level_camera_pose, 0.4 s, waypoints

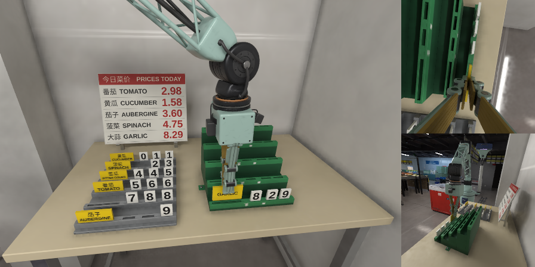R 84 375 462, 4 100 1, 11 0 -99, 5. Base. Camera 456, 1 41 91, 100 -1 0
R521594366504600501511500401005 B500500500

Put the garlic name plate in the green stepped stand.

R521594366503600500511500401000
